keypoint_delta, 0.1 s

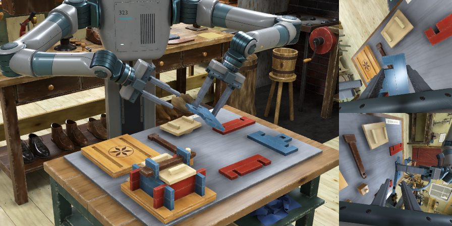R 15 531 1391, 82 52 22, 51 -85 12, 36. L 128 593 1458, -48 87 -12, 84 49 21, 67. Base. Camera 740, 0 38 92, 100 -1 0

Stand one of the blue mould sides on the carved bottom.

R517514503506495498503493498 L498498500490494498507503503 B500500500
